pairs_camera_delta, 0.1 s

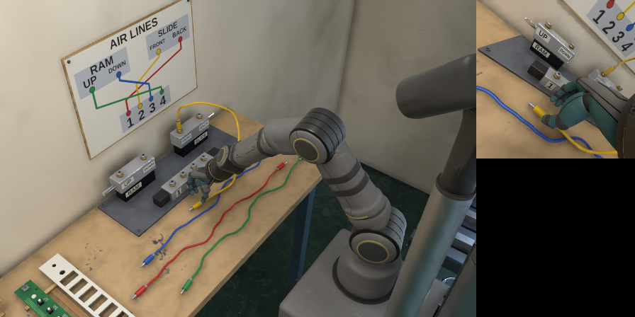R -111 102 1371, -9 79 61, -68 -50 54, 28, tips 13 19 104, 18 60 106, 3 60 105. Base. Camera 1900, 0 -73 -68

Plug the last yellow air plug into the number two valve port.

position x=-4 y=+20 z=+14 rotation rx=+0.0 ry=+0.9 rz=+0.7 thumb thumb_x=+0 thumb_y=-1 thumb_z=+0 index index_x=+0 index_y=+0 index_z=-1 middle middle_x=+0 middle_y=-1 middle_z=+0 | base forward=+0 left=+0 turn_left=+0.0
